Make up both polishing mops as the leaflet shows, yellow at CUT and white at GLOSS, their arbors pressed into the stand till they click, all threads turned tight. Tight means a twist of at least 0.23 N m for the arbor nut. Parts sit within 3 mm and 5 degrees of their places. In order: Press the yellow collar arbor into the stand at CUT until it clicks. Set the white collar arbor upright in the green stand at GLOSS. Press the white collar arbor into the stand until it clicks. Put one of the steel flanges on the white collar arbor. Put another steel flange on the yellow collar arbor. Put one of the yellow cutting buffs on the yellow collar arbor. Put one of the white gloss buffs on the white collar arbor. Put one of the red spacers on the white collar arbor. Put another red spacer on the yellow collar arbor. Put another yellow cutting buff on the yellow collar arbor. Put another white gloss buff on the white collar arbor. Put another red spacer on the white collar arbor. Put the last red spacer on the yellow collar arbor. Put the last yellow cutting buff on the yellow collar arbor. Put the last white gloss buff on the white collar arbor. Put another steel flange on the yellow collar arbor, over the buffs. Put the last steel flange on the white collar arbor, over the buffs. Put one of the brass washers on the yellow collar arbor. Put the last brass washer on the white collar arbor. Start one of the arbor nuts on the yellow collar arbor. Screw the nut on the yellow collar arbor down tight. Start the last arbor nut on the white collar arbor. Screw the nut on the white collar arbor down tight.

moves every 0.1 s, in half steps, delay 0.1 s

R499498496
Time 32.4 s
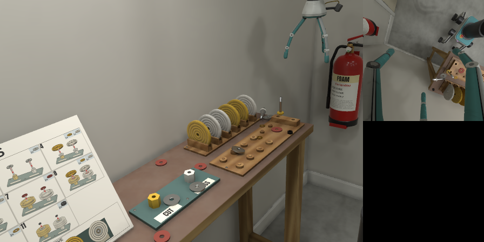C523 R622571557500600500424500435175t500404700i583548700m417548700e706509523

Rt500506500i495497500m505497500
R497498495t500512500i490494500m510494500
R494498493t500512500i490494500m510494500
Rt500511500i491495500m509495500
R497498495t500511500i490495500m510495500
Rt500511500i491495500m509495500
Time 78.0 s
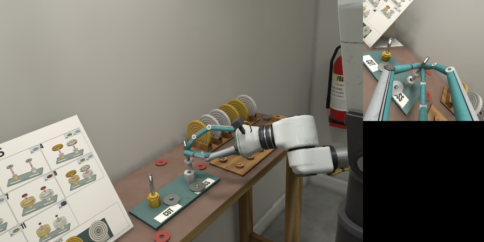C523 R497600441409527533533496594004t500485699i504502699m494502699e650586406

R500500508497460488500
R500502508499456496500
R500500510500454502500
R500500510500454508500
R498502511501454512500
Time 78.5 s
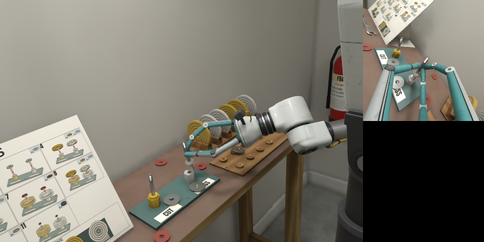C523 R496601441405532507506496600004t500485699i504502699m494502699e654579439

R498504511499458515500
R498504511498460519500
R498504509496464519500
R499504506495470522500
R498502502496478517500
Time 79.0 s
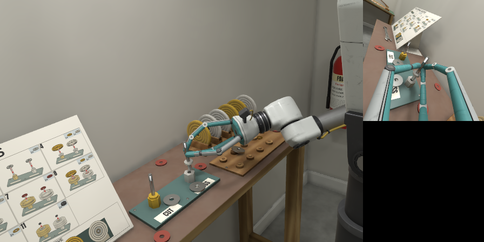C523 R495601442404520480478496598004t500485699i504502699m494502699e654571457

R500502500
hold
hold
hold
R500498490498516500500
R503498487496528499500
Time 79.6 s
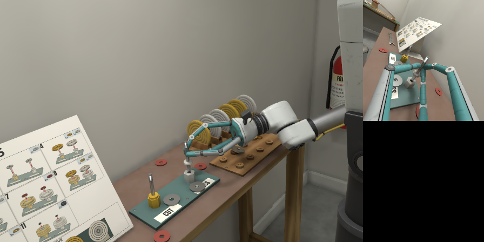C523 R496601442405514472472496596005t500485699i504502699m494502699e652570459

R505498485496530499500
hold
hold
hold
hold
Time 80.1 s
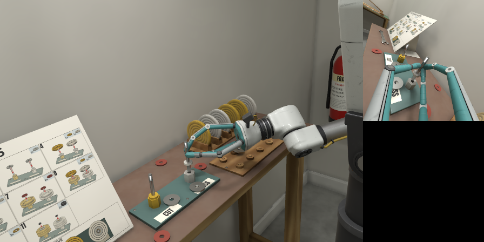C523 R496601441402514486485498599005t500485699i504502699m494502699e655576445

hold
R502500498
R502502500
R502506500
R500506498
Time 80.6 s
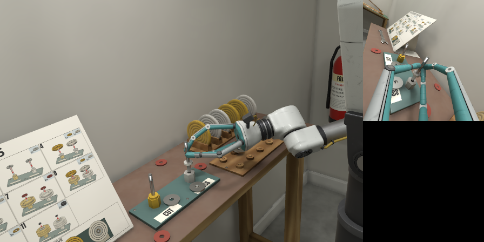C523 R496601442402514486486498599005t500485699i504502699m494502699e655576444

R497506497
R495506497
R498506498
R498506498
R500506498
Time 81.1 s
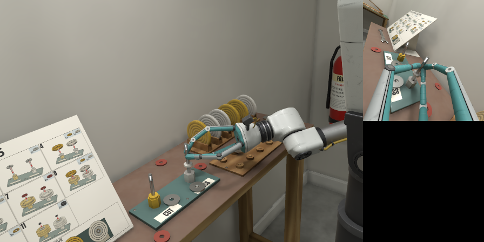C523 R496603442402514486486498599004t500485699i504502699m494502699e655577444

hold
R501502496
hold
hold
hold
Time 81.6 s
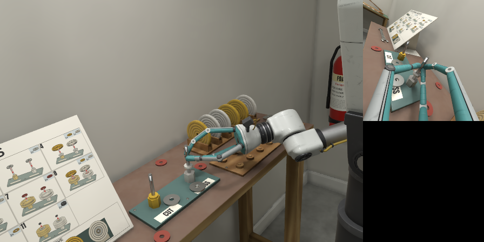C523 R496604442402514486486498599004t500485699i504502699m494502699e655577443

R500506498
R500514498t500512496i495491497m504493498
R502520498t500504499i498497499m501498499
R501522496t500499500i501500500m499500500
R501516496t500499500i501500500m499500500
Rt500499500i502501500m498501500
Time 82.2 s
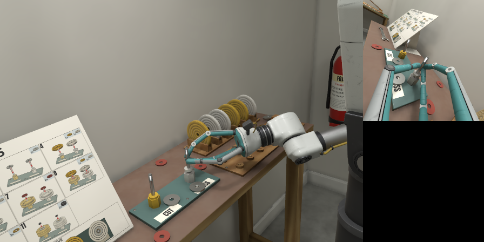C523 R496607442402514486486498599007t500483699i505503700m494503699e654578441

R500502498t500498500i502501500m497501500
Rt500497500i503501500m497501500
hold
Rt500501500
Rt500503500
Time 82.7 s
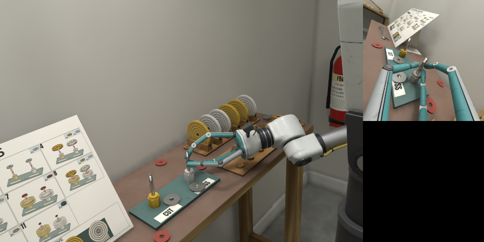C523 R496608442402514486486498599014t500480699i508505700m491504699e654578441

R510498498t500504500
R525498501t500503500
R533482503503500493500t500504500i499499500m501499500
R529452502509498484500i500500499m500500499
R518430500515496474500t500501500i504503500m497502500
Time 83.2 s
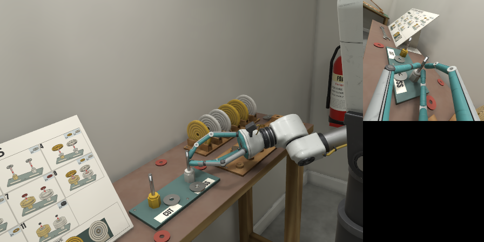C523 R499608442402515486486498599011t500485699i508505700m490504699e657577442

R508428498516496472500t500499500i505503500m497503500
R503440497516496470500m497503501e484410639
R501452496514496472500e473412627
R499458496515496474500e463414617
R498464498515496474500e457420602
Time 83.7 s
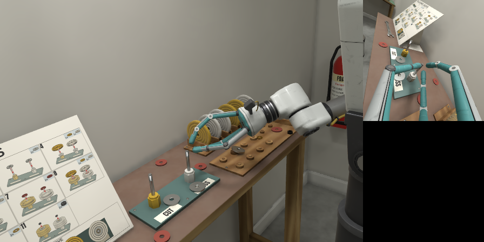C523 R501596442407535486482491598016t500485699i513507699m487507699e655559470

R495466497514496472500e451426591
R495466495514494472500
R493466495516494470500
R490466494517492467500
R488466492516492463500
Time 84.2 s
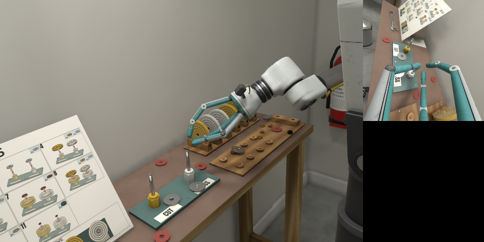C523 R501591442416552488477485596017t500485699i513507699m487507699e643547485

R488468492518490461500
R486468491519488457500
R484468491520486454500e377412556
R481470490521484448500
R477474491522482442500
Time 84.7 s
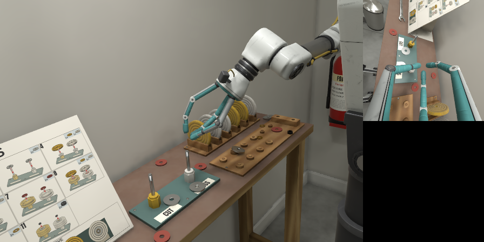C523 R499587442431572490467481593017t500485699i513507699m487507699e626537495

R475480491522478435500
R473488490521476432500
R471504488521474428500
R470526486519472428500
R475554487514476435500
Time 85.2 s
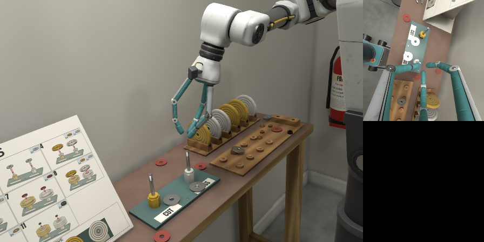C523 R496586441473596496445488583017t500485699i513507699m487507699e585514497

R483580489510482453500
R492596494506490470500e438528463
R499600496e472540476
R502592498t500505500i496498500m504498500
R502576498
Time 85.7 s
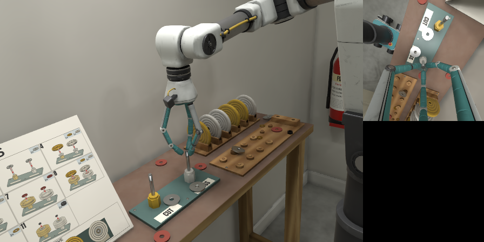C523 R495601440500600500435500576017t500485699i513507699m487507699e571515490

R502554498t500505500i496498500m504498500
Rt500505500i496497500m504498500
R499512496t500499500i500499500m504498500
Rt500501500i499499500m501499500
Rt500506498i492495497m507496497
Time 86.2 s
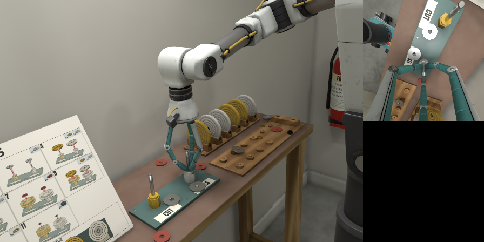C523 R495611440500600500435500576007t500490700i510506700m492505700e571521488

Rt500512496i486492494m512493495
Rm512493495
R500502498
R500506498
R500512498
R500516498t500511496i486492494m513493494
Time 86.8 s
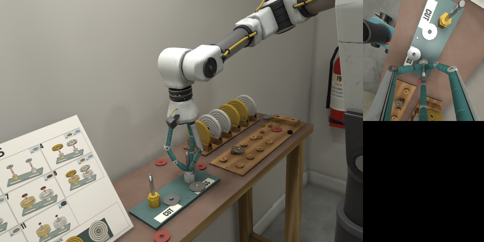C523 R495612440500600500435500576005t500492699i508505699m493504699e571521488

R500520498t500513495i485491493m515492493
R500524498t500514495i483490493m517491493
R500526498i483490493m517491493
R500528498
hold
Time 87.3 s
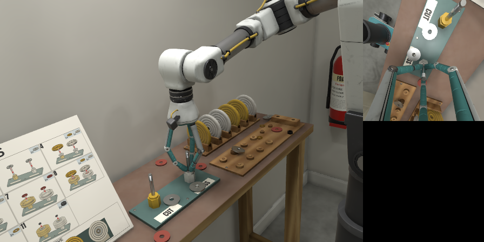C523 R495613440499600500435500576004t500492699i508505699m493504699e571522488

hold
R500514498
R500504498
R500498498
R502494498
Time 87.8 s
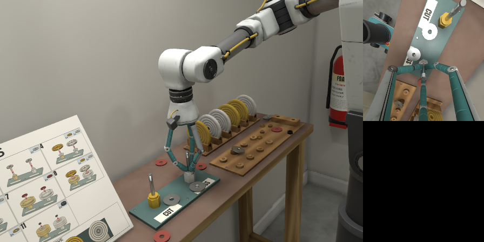C523 R495613440500600500435500576004t500492699i508505699m493504698e570522488

R502490498
R500488498
R500488498t500511496i485490494m514492494
Rt500510496i486491494m512493495
Rt500512496i485491493m514492494
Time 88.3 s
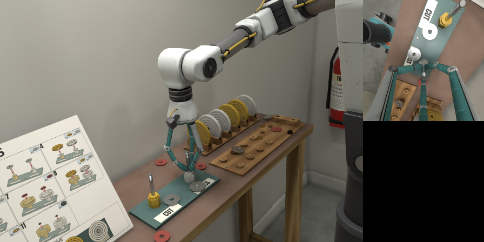C523 R495612440500600500435500576005t500492699i508505700m493504699e571522488

Rt500513495i483490492m516491493
Rt500514495i482489492
hold
Rt500507497i491495496m508495496
R500494498t500500499i500501500m500501500
Rt500499500i501501500m499501500
Rt500499500i502501500m499501500
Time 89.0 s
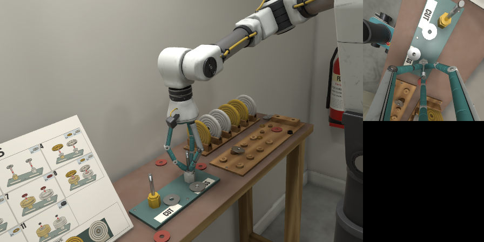C523 R495611440500600500435500576007t500490699i509506700m492504699e571521488

R501490496t500499500i502501500m498501500
R501476496t500498500i503501500m498501500
R501456496t500495500i504502500m495503500e500472508
R501436496e498460511
R500422498
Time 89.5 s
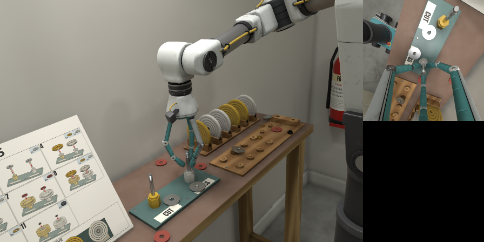C523 R495606440500600500435500576018t500484699i514508700m487507699e571518489

R500412498
R508416482t500495500i504502500m495503500
R520430454t500490500i509505500m491505500
R529474438t500485500i513507500m487508500
R527536439m490506500
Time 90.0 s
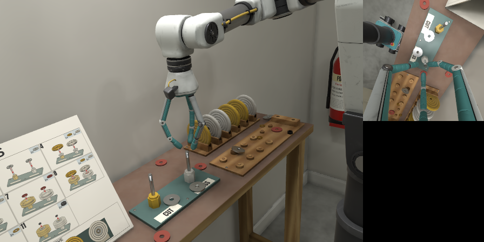C523 R497591435499600500435500576039t500473700i522513700m478513700e570511490

R520592454e495552485
R512626473
R505622487
R503594493
R501558496
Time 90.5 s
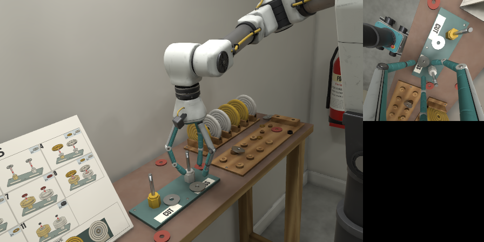C523 R500610430500600500435500576052t500468700i528516700m472516700e569520487

hold
hold
R500502498
hold
hold
R498508498497498495500
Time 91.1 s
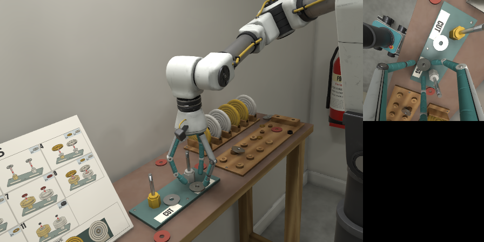C523 R500615430500600500435500576052t500468700i528516700m472516700e569524486

R494518499494500491500
R494524499494500491500
R496522499
R499516496497500497500
R501512496t500503500i497498500m502499500
